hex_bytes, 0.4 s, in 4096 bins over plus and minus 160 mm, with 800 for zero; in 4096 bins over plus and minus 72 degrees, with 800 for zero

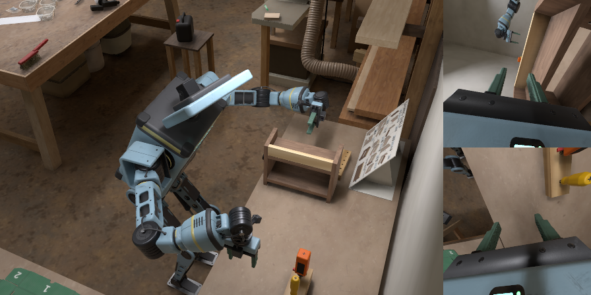R 5 1270 820, 1 100 2, 91 0 -42, 72. L 326 1263 1479, -40 0 -92, 0 100 0, 44. Base. Camera 2312, -3 68 73, 100 5 0

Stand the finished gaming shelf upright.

80080080080080080058D7FE7907FB80080080099D800800800
